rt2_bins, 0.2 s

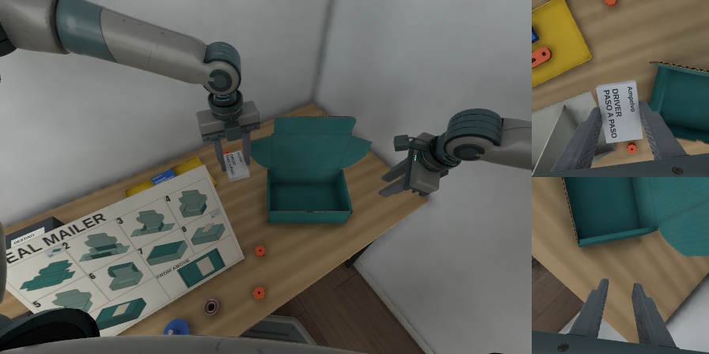R 526 -286 949, 25 12 -96, 94 -27 21, 35. L 530 124 997, 0 1 -100, 41 -91 -1, 54. Base. Head 5 53. Camera 129 6 1483, 60 5 -80, 9 -100 0

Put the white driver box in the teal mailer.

0 128 128 128 128 128 128 185 120 85 125 128 127 113 159 128 128 128 128 128
